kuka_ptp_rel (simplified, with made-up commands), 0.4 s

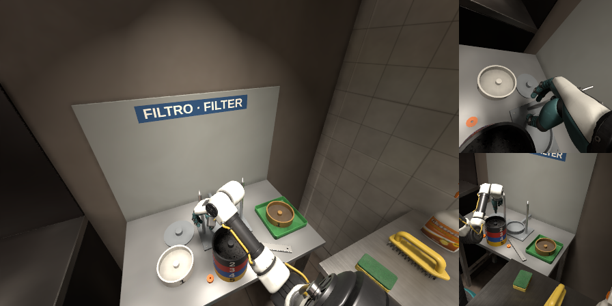R joints 10 20 115 34 -87 -15, 463 -263 189, 0 0 -100, 89 45 0, 36, tips 14 22 124, 24 73 125, 6 72 125, -10 40 66, -22 39 60. Torso joints 444. Base. Camera 61 -61 790, 66 -54 -52, -63 -78 0

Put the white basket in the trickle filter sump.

PTP_REL {A1 3.14, A2 -13.12, A3 -9.15, A4 -2.94, A5 -2.16, A6 -21.14}
GRIP(36.0)
